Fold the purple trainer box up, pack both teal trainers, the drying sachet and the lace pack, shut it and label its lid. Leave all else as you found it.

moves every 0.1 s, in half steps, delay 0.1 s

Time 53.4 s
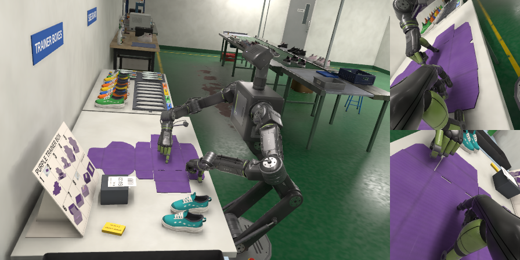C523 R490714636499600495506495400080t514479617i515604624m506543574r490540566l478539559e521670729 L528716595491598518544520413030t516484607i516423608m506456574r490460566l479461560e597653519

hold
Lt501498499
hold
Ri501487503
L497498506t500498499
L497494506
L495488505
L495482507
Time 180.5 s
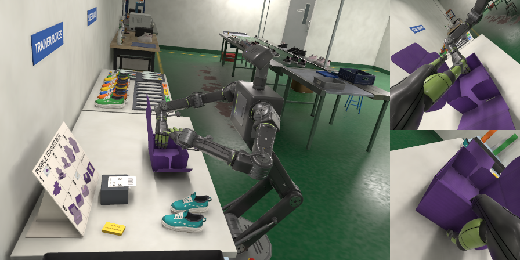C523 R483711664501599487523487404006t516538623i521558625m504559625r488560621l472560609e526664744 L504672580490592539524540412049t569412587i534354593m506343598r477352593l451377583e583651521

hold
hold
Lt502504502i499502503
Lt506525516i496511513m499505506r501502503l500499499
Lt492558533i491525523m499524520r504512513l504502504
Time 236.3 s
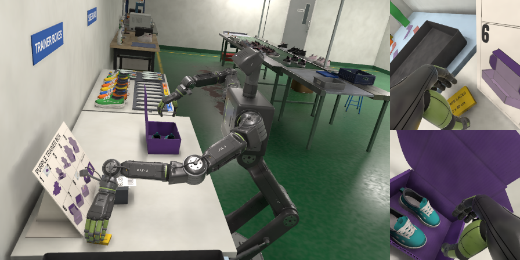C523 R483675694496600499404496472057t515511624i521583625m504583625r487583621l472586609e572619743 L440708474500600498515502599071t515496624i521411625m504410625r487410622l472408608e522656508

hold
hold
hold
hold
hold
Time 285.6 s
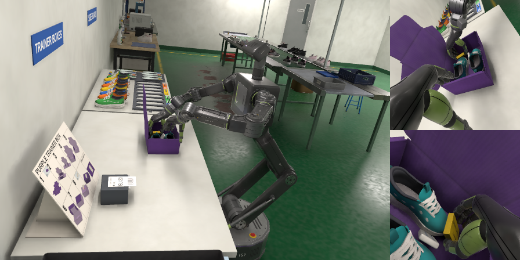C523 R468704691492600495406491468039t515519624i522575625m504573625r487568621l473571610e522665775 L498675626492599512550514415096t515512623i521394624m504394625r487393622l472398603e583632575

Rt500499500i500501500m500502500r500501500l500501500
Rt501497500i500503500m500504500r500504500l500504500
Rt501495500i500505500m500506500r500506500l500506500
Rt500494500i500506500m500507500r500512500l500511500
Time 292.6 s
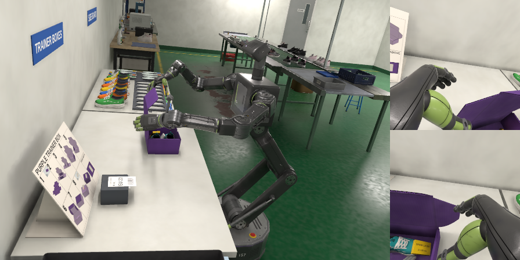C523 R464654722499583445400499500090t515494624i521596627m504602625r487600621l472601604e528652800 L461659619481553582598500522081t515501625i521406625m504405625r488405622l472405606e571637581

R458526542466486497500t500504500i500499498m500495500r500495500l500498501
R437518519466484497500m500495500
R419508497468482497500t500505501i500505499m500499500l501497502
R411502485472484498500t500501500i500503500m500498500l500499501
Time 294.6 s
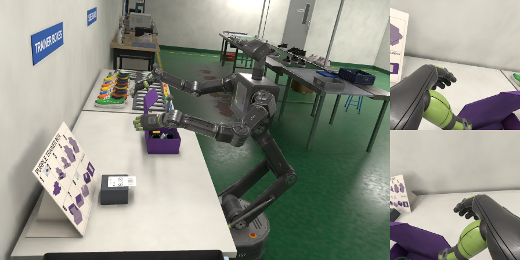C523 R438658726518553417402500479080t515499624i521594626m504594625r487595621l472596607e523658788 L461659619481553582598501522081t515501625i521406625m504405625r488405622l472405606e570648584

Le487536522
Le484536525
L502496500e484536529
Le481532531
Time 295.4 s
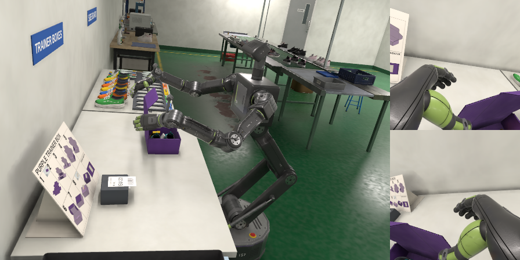C523 R438658726518553417402500478080t515499624i521594626m504594625r487595621l472596607e523658788 L461659619481553583598500522081t515501625i521406625m504405625r488405622l472405606e565662594

hold
R510514473 L499514526
R516532446 L493530554
R518542434 L490540565
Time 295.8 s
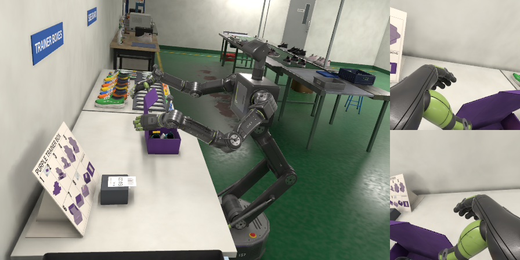C523 R439659724518553417402500479080t515499624i521594626m504594625r487595621l472596607e524659788 L461660621481553583598501522081t515501625i521406625m504405625r488405622l472405606e565663595

R518538436500502500500t500504500i500497500m500496500r500496500l501497501 L489538563t500497500i500504500m500504500r500504500l500503502
R517538438500508500500 L491536561500492500500
R516534446500516500500t500509500i500491500m500491500r500491500l500493502 L492532558500484500500t500491500i500509500m500509500r500509500l500507502
R510522463500524500500t500512500i500490500m500488500r500488500l500491502 L494522540500476498500t500490500i500512500m500512500r500512500l500509501
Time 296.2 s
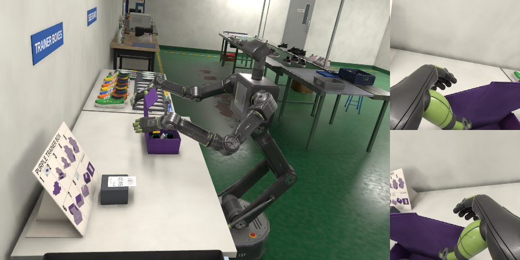C523 R442670708515553417402501483073t515503624i521591626m504591625r487591621l473593608e525666784 L458670636478553582597500526074t515498625i521409625m504409625r488409622l472407608e565669599

R504510480500528502500t500511500i500490500m500488500r500487500l500486501 L494512519500470500500t500490500i500511500m500512500r500512500l500512501
R503502497500532502500t500510500i500490500m500489500r500490500l500489500 L499502504500468500500t500491500i500511500m500511500r500511500l500511500
R503500503500534500500t500510500i500489500m500491500r500491500l500490500e514510513 L504500499500466500500t500491500i500509500m500509500r500509500l500510500
R503498505500534500500t500509500i500495500m500495500r500495500l500496500 L505498495500466500500t500491500i500505500m500505500r500505500l500505500
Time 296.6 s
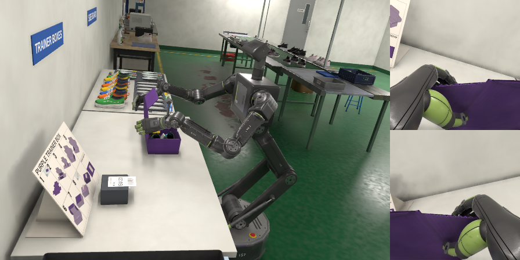C523 R442672705499553415400500501048t515515625i521579626m504577625r487577621l473578609e529670785 L456672640463553576590500543049t515487625i521423626m504423625r488422622l472421609e568674601

R503496505500534500500t500497500i500494500m500495500r500495500l500496500 L505498495500464500500t500492500i500505500m500505500r500505500l500504500
R507498506500536500500t500502499i500497499m500500499r500496500l500496500 L509498496500464500500t500497499m500502500r500507500l500506500
R511498506500536500500t500506499i500496499m500500499 L513498499500464500500t500493498i500505499m500502499
R520498504500536500500t500504499i500501499m500503500r500501501l500501500 L520498504500466500500t500496499i500500499m500498500r499500500l500500501
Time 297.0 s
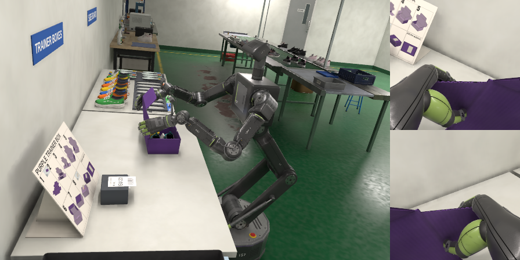C523 R442672706474553419405500531036t515520624i521570625m504571625r487569621l472571609e532675785 L457672638443554562574500568036t515481625i521431626m504430625r488432622l472430609e570680605

R531498500500532500500t500497500i500506500m500505500r500507501l500507500 L528498512500468502500t500500499i500495500m500495500r500493500l500493500
R543498491500524502500t500482501i500520501m500518501r500521500l500518500 L535498526500474502500t500515500i500479501m500482501r500483500l499479499e507528532
R552498476500516500500t500493501i500507501m500506501r500508499l500510500 L538498543500484500500t500504500i500492500m500494500r500491500l500487499
R555498463500514500500t500487500i501515500m500512500r500513499l501511498 L533498556498486500500t500513500i500487500m500487500r500485500l501490499
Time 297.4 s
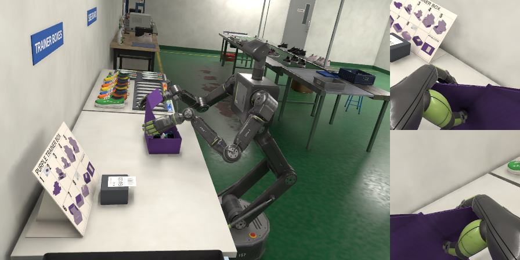C523 R448672706457553426413500550057t515511625i521583626m504583626r487583622l472585610e536682780 L463672641430553549558500582054t515488624i521419626m504418626r487421622l471416610e572687612

R551498453500516500500t500480499i501524498m500519500r500519500l501512496e506520452 L525498565498484500500t500520500i500481500m500480500r500479500l501487496
R540502445500520498500t500478498i500526496m500522500r500522500l499520491 L510498568500478498500t500523499i500477499m500477500r500476499l500485494
R527502442500522498500i500517494m500514499l500512494 L499500563500476498500r500485499l500488494e465502560
R515504458500514498500i500509495r500505499l500506497 L496502540498486498500e473494531
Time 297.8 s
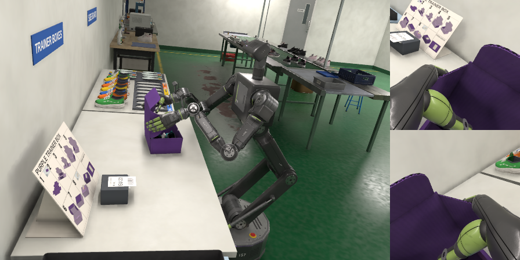C523 R457670699449552432420500560096t515492624i521607624m504601626r487601622l472599605e538687770 L467671651425552540548500588093t515507624i521399626m504399626r487400622l472402606e570691623

Ri500505497r500502500 Lr500498500l499495497
R503502495502500500500i500503498 L503498507500500500500
R503502497i500502499 Li500499500
Ri500501499 L501500504
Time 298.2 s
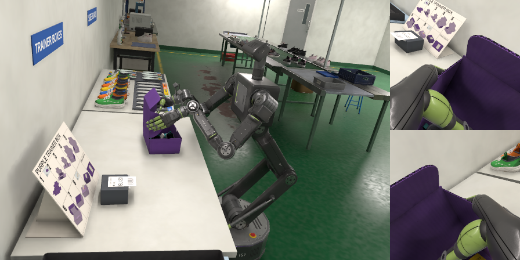C523 R458671694444552436424500566096t515488623i521612622m504606625r487607622l472604602e538688764 L467671655422553535541500591096t515512623i521395624m504394626r487393622l473399604e567690627

Ri501500500
Ri500499500 Li501500500
Ri500499500
Ri500499500
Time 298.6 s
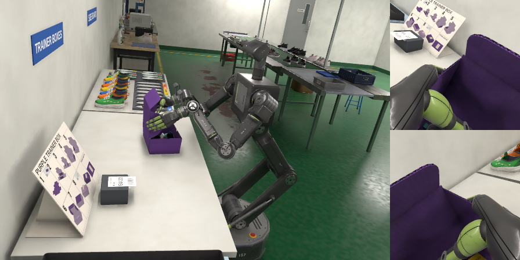C523 R458671694444553436424500565096t515488623i521608623m504606625r487607622l472605602e538688764 L467671656423553535541500591096t515512623i521394624m504394626r487393622l472399604e567690627

R499500504500496500500 L501498496498504500500
R493494521500482500500 L503492478498518500500
R488488538500470500500 L506486460500528500500
R487484544500466500500 L510482453500534500500
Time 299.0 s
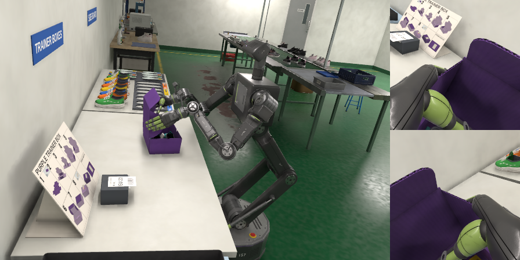C523 R457670697450553431419500558096t515488623i521604625m504606625r487607622l472605602e538687767 L467670653426553542549500587096t515512623i522394624m504394626r487393622l472399604e568690624

R490480547500466500500t500501500i501500500m500499500r500493500l500495503 L512480453500534500500t500498501i499503501m500503500r500503500l500499499
R490474555500466500500t500508502i500496501m500497500r500496500l500498501 L513474448500534500500
R491470560500466500500t500516504i500491502m500493501r500495500l500496502 L516472444500534500500t500493501i500507501m500504500r500505500l500501501e530456416
R491468563500466500500t500522504i499489502m500491501 L521468439500534500500t500495501m500504500r500505500l499500500
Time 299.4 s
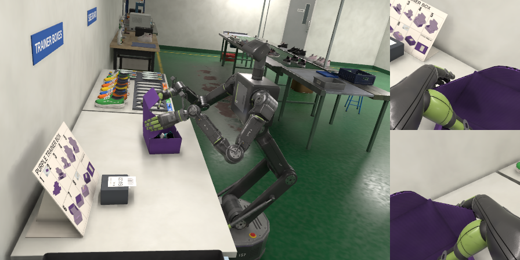C523 R455667706467553422408500539096t515490624i521601626m504605625r487602622l472601604e537681784 L469667644437553557567500574096t515511623i521396625m504396626r487396622l473401605e574685608

R490468567500466500500t500502499i500502498m500494500r500494500l500495502 L520466435500534500500i500503501m500501500r500507500l499502501
R483468570500470498500t500499497i500502497m500496499l500496502 L514468432500532498500t500501500i500501500m500501500r500502500l499500500
R469474567499478496500t500499498m500489500r500489500l500491502 L501476429501522496500t500490500i500511500m500512500r500511500l500506503
R446496552500496492500t500507499i500498498m500488500r500489500l499488501e480468506 L475496427502504492500m500511500r500512500l501507503
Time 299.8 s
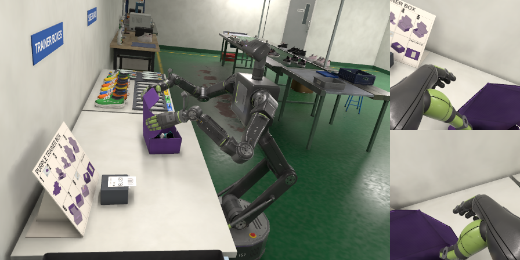C523 R452660722489554416401501513076t515502625i521591627m504595625r487596622l473592608e538670800 L473660629455554571584499553090t515506625i521403626m504400626r487402622l472402606e581674592

R437514536502510490500t500511500i500493499m500488500r500489500l500487501 L459514440502490490500t500493499i500510500m500511500r500512500l501508503
R462512516503510495500t500511500i500489500m500488500r500488500l500495500 L472512468501490494500t500493499i500511500m500512500r500512500l500511502
R489502504t500510500i500489500m500493500r500489500l500496500 Lt500490500i500511500m500512500r500511500l500513501
Rt500502500i500490500m500495500r500495500 Lt500489500i500510500m500511500r500505500l500510500
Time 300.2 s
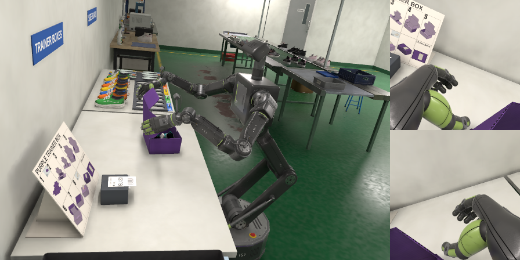C523 R442662728490555417401506516054t515513625i521584626m504581625r487582622l473579609e534665799 L466662618456555571583494556065t515495624i521416626m504415626r487417622l473413609e577669590

Rt500502500i500495500m500497500r500497500 Lt500489500m500506500r500503500l500503499
Ri500499500m500499500 Lt500498500m500502500r500502500l500502500
R502500500t500509499i500497499m500497499 L500500500t500501500m500501500l500501500
Rt500501500i500498500m500499500 L500500500t500497499i500502499m500502499
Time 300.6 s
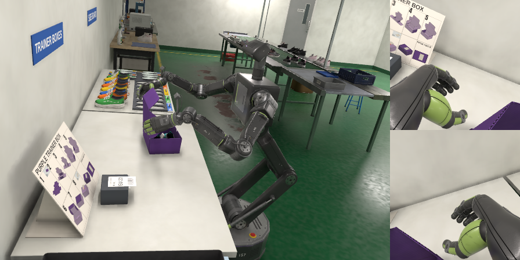C523 R442662728489555417402505517043t515518625i521576626m504575625r487575622l472577609e534665799 L467661618455555570582495556043t515484625i521426626m504425626r487425622l473422609e577669590

R502498498t500499500 Lt501488498i500505499m500504499
Rt500498500 L502498500t500497500i500499500m499500500
Lm500499500
R502498500
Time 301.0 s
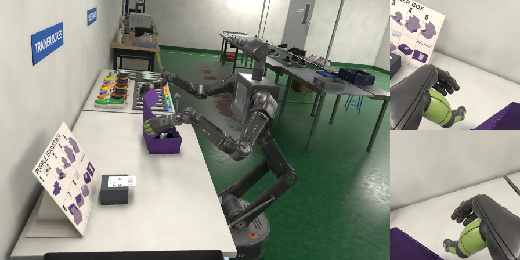C523 R442662728489555417402505517040t515519624i520574626m504574625r487575622l472577609e534665799 L467662618455555570582495556034t516477623i521429625m504427625r487425622l473423609e577670590

Lt500502500i500498500m500499500r500499500l500499500
R496500481500494502500 L510500519500494502500
R487500454500486502500t500498500i501502500m500502500r500502500l500502500 L519500545499488504500t500503500i500498500m500497500r500498500l500498500
R497498444498486502500t500495500i501505500m500505500r500505500l500505500 L519500557t500505500i500496500m500495500r500496500l500496500
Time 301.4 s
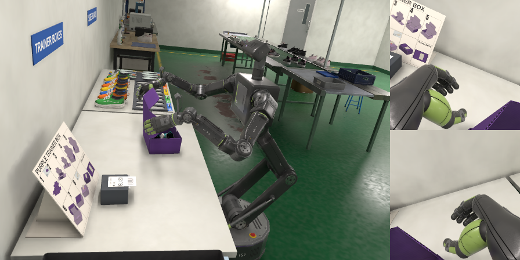C523 R441662725491555417401505514040t515520624i521574626m504574625r487575622l472577609e533665798 L468662621453555569581495559041t515481624i521425625m504426625r487424622l473422609e578670590

R516496452500488502500t500498500i500502500m500502500r500502500l500502500 L513498554502502502500t500502500i500498500m500497500r500498500l500498500
R527498459500482502500t500494500i500506500m500505500r500505500l500505500 L506496548502516500500t500505500i500494500m500495500r500494500l500495500
R526496463498472500500t500498500i500502500m500501500r500501500l500501500 L501496543502528500500t500503500i500498500m500498500r500498500l500498500
R520498465498466500500t500493500i500505500m500505500r500505500l500504500 L496498538502534500500t500507500i500495500m500496500r500496500l500496500
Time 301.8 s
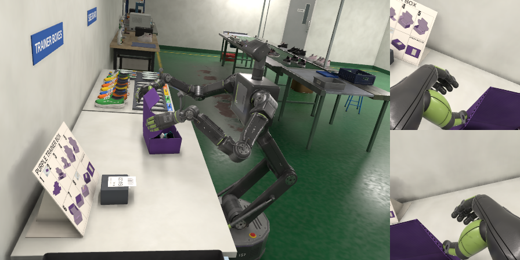C523 R444662716500554416400504503047t515516624i521578626m504579626r487579622l472581609e530666792 L470662631454554570582496557048t515484624i521421625m504421625r487420622l472418609e578674593

R515498466498466500500t501495500i500501500m500501500r500502500l500501500 L495498536502536500500i500499500m500499500r500499500l500499500
R513496468498466500500t501493500i500503500m500504500r500504500l500504500 L493496533502534500500t501507500i500497500m500497500r500497500l500497500
R513496468498464500500m500502500r500501500l500502500 L493496531502534500500
R511496466498468500500t502494500i500503500m500502500r500502500l500502500 L491498533502532500500t502504500i500498500m500498500r500498500l500498500
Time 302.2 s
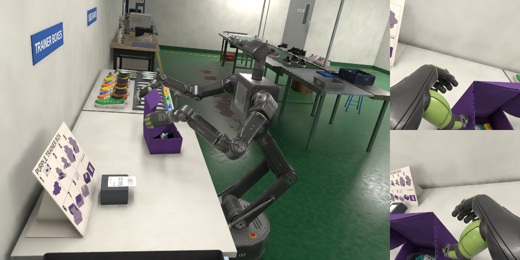C523 R448662708521553418403504477056t514511624i521582626m504582626r487583622l472585609e525664786 L469662639474553580594496534058t514491624i521418625m504418625r487417622l472415609e572671594

R512498464498472498500t502498501i500500499m500499500r500500499l500499500 L489500534502528500500t502500500i500501500m500501500r500501500l500501500
R510500461500476498500t503500501i500499500m500499500 L486500536500522500500t502493500i500503500r500501500
R509502459500484498500i500498500m500497500r500498500l500498500 L484500537500514498500t502485500i500506500m500503500r500506500l500505500
R507502457t501510500i500495500m500495500r500495500l500496500 L482500537t501480499i500508500m500504500l500505500
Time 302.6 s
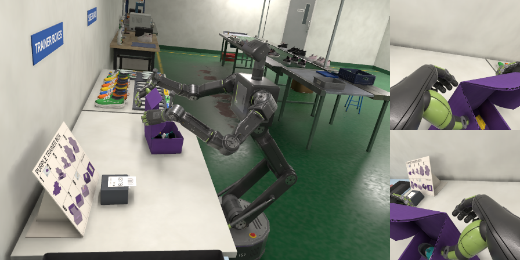C523 R450662700541552425411505455061t514507625i521583625m504583626r487584621l472585609e520661776 L466662648493552585599495511058t515491624i521418626m504417625r487417622l472415609e565669599

R503500458500504500500t500503500i500495500m500495500l500496500 L478500534500494500500t501478497i499510499m500506499r500506500l500506500
R496500462502516500500t500497500i500495500m500495500r500495500l500496500 L476502528500484500500t500492499i500503499m500503499
R491500467502526500500i500495500m500495500r500495500l500496500 L475502523498476500500t500499500i500503499m500505500r500508500l500508500
R492498478500520502500i500495500m500495500r500495500l500496500 L483498515498480500500i500502500m500504501r500507500
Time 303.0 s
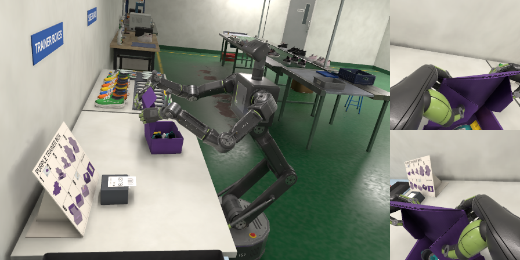C523 R450663692539552424410506457053t514509625i521578625m504577626r487579621l472581609e519661771 L462663654490552585599494515033t515473622i521427625m504423624r487423622l472421610e560668603

R498498491500510502500t501499500i500495500m500495500r500495500l500496500 L492496507500490502500t501499500
Rt502499500i500495500m500495500r500495500l501496500 Lt501496500i500503500m500503500r500503500l500503500
Ri500495500m500494500r500496500l501496500 L502498500t501493499i500504500m500503499
Ri500495500m500494500r500496500l500496500 Lt501492499i500505500m500504500r500503500l500503500
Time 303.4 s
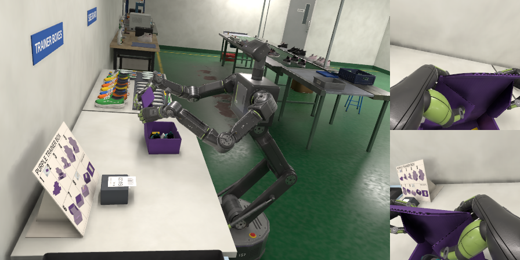C523 R449663689531553421406506466051t514504625i521570625m504570626r487571621l472575609e519662771 L459663655483553583597495524031t515474623i521428625m504427625r487431622l472429610e560669605

Ri500495500m500494500r500496500l500496500 Lt501491498i500506499m500504499
Rt501501500i500495500m500494500r500496500l500496500 Lt501491498i500507499m500504500r500504500l500503500
Rt501501500i500495500m500494500r500496500l500495500 Lt501491498i500507499m500504500r500503499l500503500
Rt501501500i500495500m500494500r500496500l500495500 Li500507499m500504500r500504499
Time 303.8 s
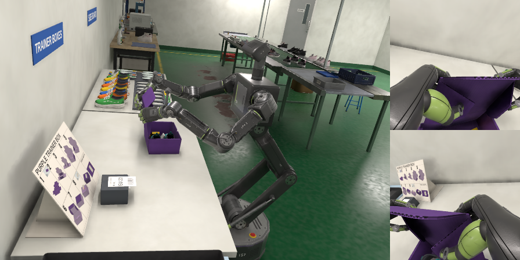C523 R449663689531553421406506466046t514502624i521564625m504562626r487566621l472569609e519662771 L459663655482553583597495524021t515468622i521432625m504432625r487434622l472432610e560669605

Ri500495500m500494500r500496500l500495500 Lt501493498i500507498m500504499l501503500
R504496501i500495500m500494500r500496500l500494500 L504496501i500507499m500504499l501503500
R504494501i500494500m500499499r500496500l500494500 L506496501t500494499
Ri500494500r500496500l500494500 Li500505499l500502500
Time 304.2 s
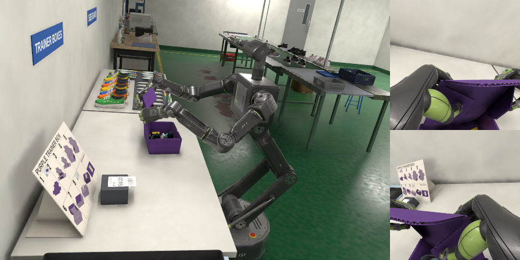C523 R449663689531553421406505466041t514501624i521558626m504556626r487561621l472562610e519662771 L459663655482553583597495524012t516464622i521437624m504436624r487437621l473436610e560669605

Ri500494499r500496500l500494500 L504496501t500494499i500505499m500502500r500501500
Rt501510500i500497498m500497499r500490500l500492500 Li500506499m500503500l500502500
Rt502519500i499494497m500494499 Lt500498500i500504500m500501501l500502500
Rt502526499i499491496m500493498 Lm500501500l500502500
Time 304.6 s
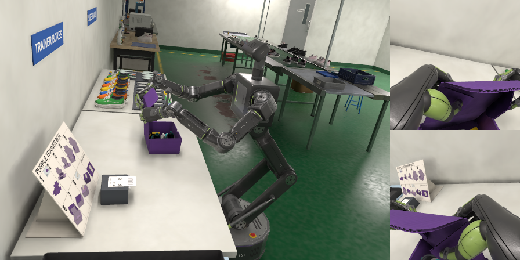C523 R449662689531553421406505466037t514502624i521554626m504556625r487555622l472555610e519662772 L459663655482553583597495524008t516461622i521439624m504438624r487437621l473438610e560669604

Rt501520499i499490496r501496498
Rt500519497i499484495m501488497r501495498l501497500 Li500502499
Rt499511497r500499500 Lt500496499i500503499m500502500l500502500
Rt499506498m500495500
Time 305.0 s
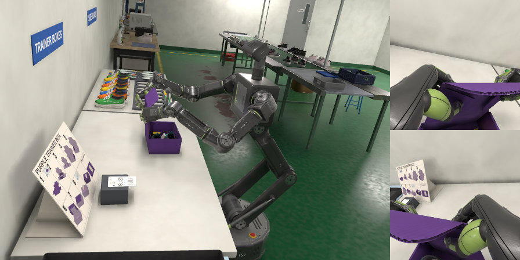C523 R449662689531553421406505466005t515525624i519545623m505545623r488547620l472550610e519662772 L459662656482553583597495524008t516463623i521440625m504439624r487438621l472440610e560669604

R511498504499500504500t500508498 L508498502499502504500t500495499
R529500510496504518500t500510498i501493497m499500500e523526536 L521498507494504517500t500494498m500501500
R546502516492508529500t500512498r500499500e540544553 L534500511492506529500t500491497i500503499m500502499r500501500
R552506517491506533500t499513497i501492496m500498499e548550553 L540502513491506533500t500489496i500505499
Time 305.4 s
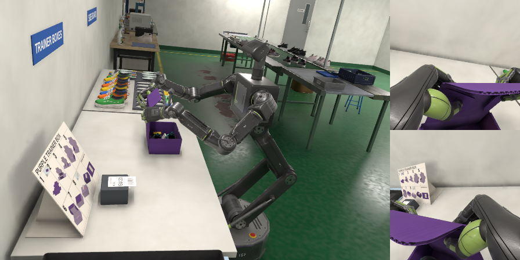C523 R452662690525553419405496469005t515524623i518544623m504544624r487548621l473549610e522665775 L462663656480553582598504522006t516462623i521441624m504440624r487438621l472441610e562671604

R550510515491504535500t499514497i501490495m501496498 L540506513491506535500t500488495l500502499e546530485
R545514511491502535500t499516496i500489495r501499499 L538508512491504535500t501487495i499507498m500503499r500501500
R541518509493498535500t497516496i498490495 L539512510493502535500t501487495i499508497r500502500
R539522508493498535500i497490495m500496497 L536516512493500535500t501486495i499509497m500505499l501501500
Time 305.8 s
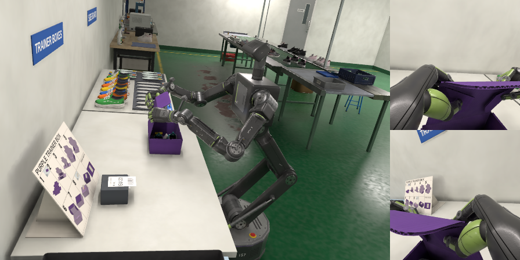C523 R461663693508551415409470473004t517525624i522545624m505544624r488546620l473549610e532674785 L470664658468552579594530517005t516461622i521441625m504441624r487439621l472442609e572677600

R539526508493498535500r500501500 L536518512491500533500
R535532507493498533500 L534520513491500533500t500485494i500509497r500502500
R533536507493500533500 L532524513493500535500
R531540509493500535500 L530526514493502533500i500509497
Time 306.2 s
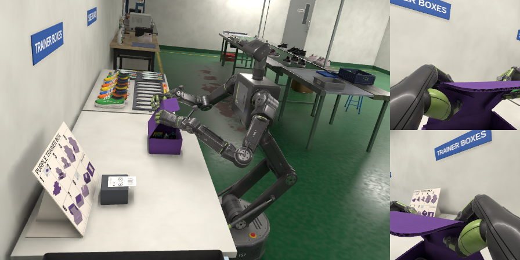C523 R468665694498547412418448475004t517524624i521544623m504543623r488547620l473549610e542682789 L476667660456548576584552515004t515461623i521441625m503441625r487441621l473442609e584684600

R529538506493498533500t496516496i498492497m501495498 L527522518493502533500e523470458
R526536503493500531500 L524520513493500531500e503432435
R524536501494500529500 L522522505494500527500t503483494r501502499e492426441
R523540499494500529500t497514496i501488495m502493496r500501500 L520526502494498529500e489450465
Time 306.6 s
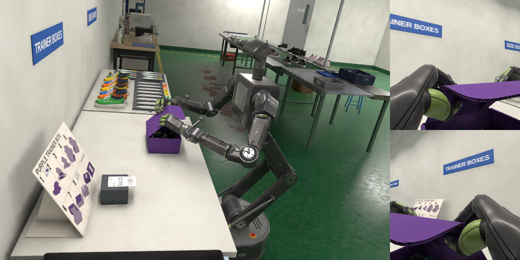C523 R474671696485539409435427479004t515525623i518545624m503545624r488547620l473549610e553691788 L482673662444540573567574511005t514462623i521442624m503442625r487441621l473442609e589678591

R520542500493500531500 L522526505493500531500e493480486
R514534501495500522500 L515516505495502522500e496496497
R504518499t497513497i499493497m500494496 L505500503498502508500t504482493i499506498r500501500l499501500
R493498496504498491500t499505499i499497499m500497499 L492482500502500488500
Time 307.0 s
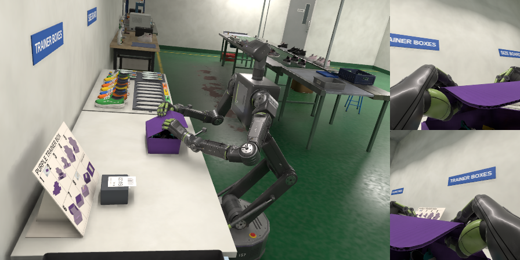C523 R477676697478532408450415483004t515525623i521544623m505544624r488548620l473549610e564701776 L486678662438532572552585507005t514463623i521443624m503442625r488442621l473442609e588672587

R485484495507498475500t500499500i499501500m500501500l500501500 L484468499505500475500t503487495i500504499m501502499r499500500
R484482499513496468500t500497500i500502501m501503500r500503500l500503500 L485468495503506468500t501494498i500502499m500501499r500500499
R487486505518492471500t500501500i499500500m500499500r500501500l500501500 L492474490499510467500t500501500i500499500m500499500l500499500
R488490520518490475500t500499500i500501501m500501500r500502500l500502500e448436561 L501482478498510471500t500502500i500497500m499497500r501497500l500497500
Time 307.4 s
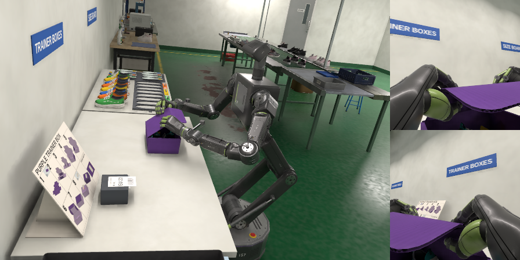C523 R475673696485539409438424478009t515522624i521546624m504547624r488549620l473550609e556695785 L483674662445540573565576508006t513463623i521443624m504442625r487441621l472442609e587670586

R488496536515492479500t500498500i500501500m500502499r500504500l500504500 L509492465497508475500t500499500i500499500m500499500r500499501l501499500
R488498547510496484500t500487499i501526500m499526499r500520501l500524500 L512496451500502482500t500501500i500498500m500498500r500498500l501498500
R489496551503502486500t501475499i502542497m501539498r499533502l499532500 L515498448505498487500t501506500i500493500m500494500r500494500l501492500
R486494556496508489500t501475499i499533498m501526500l500526500 L516500444508492491500t502522500i500478500m500485500r500483500l500483501
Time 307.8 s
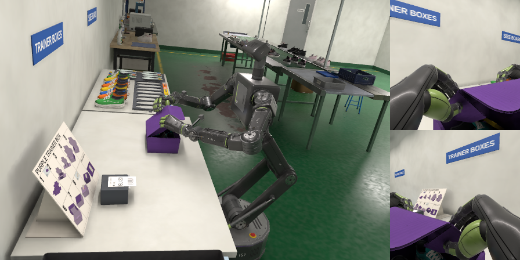C523 R472673703498549413429438467024t515516624i521555626m503556625r488557620l472559610e549684795 L484672655457549576578562504012t513466624i521440625m503438625r488439621l473440609e586653578

R485496560493512492500t500495500i499508499m501508500r500510500l501509499 L515498440509488496500t501512501i500485501m501491500r500492501l499489500
R484496564491514494500t500506501i499498502m500501501r500504499l501504499 L518496436511486498500t501510500i500489500m501490500r500491500l500489499
R483496570491514494500t500511501 L518496432511486498500t500508500i500493500m500489500r500490500l500489499
R487498550495510495500t500510500 L514496454508490500500i500495500m500491500l500492500
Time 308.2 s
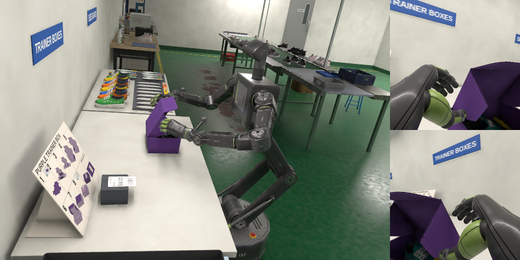C523 R468672718493545411422442477066t515502624i521583625m504583625r488582621l473584609e553683801 L488672640452545575580558516045t515483625i521420625m504424625r488424622l473423609e593648574

R496498520r500501500 L506498481l500495500
Ll500497500
Rt500501500
hold
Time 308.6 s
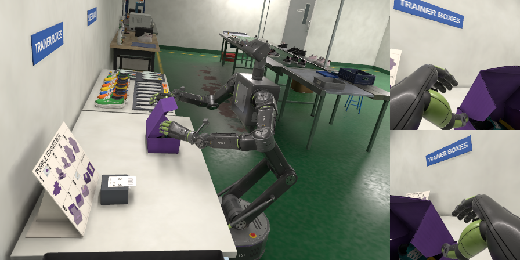C523 R467672722491544411420443480058t515510624i521583626m504583625r487584621l473585609e556683803 L488672635450543575579558520057t514489625i521417625m504417625r488417622l473414609e597646573

hold
hold
L502498502e505518503
Le509530506
Le511532506
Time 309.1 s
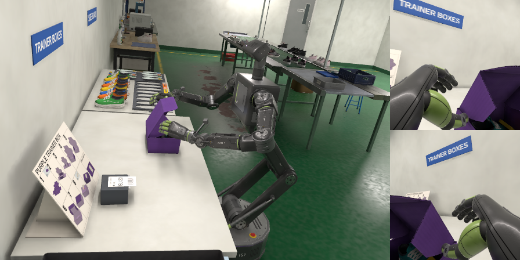C523 R467672722491544411420443480058t515510624i521583626m504583625r487584621l473585609e556683803 L488672635450543575579558520057t514489625i521417625m504417625r488417622l473414609e598648573

Le509530508
Le509528508
Le509524508
Le507522508
